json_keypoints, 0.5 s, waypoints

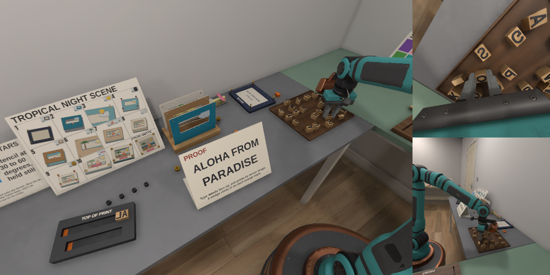R 490 -390 28, 0 0 -100, 64 77 0, 24. Base. Camera 253 432 632, 57 -37 -73, -59 -80 -6
{"arm": {"points": [490.1, -389.9, 147.6, 475.8, -407.2, 27.6, 503.9, -373.2, 27.5]}, "base": [0.0, 0.0, 0.000]}

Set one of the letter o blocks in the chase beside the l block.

{"arm": {"points": [528.4, -304.6, 227.5, 519.9, -312.8, 107.7, 534.4, -299.0, 107.4]}, "base": [0.0, 0.3, 0.000]}
